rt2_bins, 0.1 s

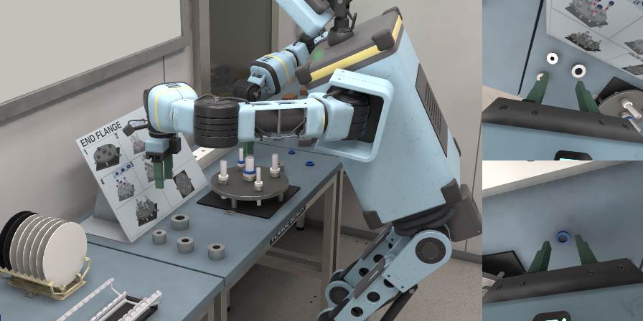R 443 -294 34, 0 1 -100, -17 -99 -1, 47. L 517 258 165, 0 0 -100, -1 -100 0, 53. Base. Camera -121 1867 908, 24 -90 -37, -97 -26 -1

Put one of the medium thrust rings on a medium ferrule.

0 127 128 122 128 128 128 146 128 128 128 128 128 128 132 128 128 128
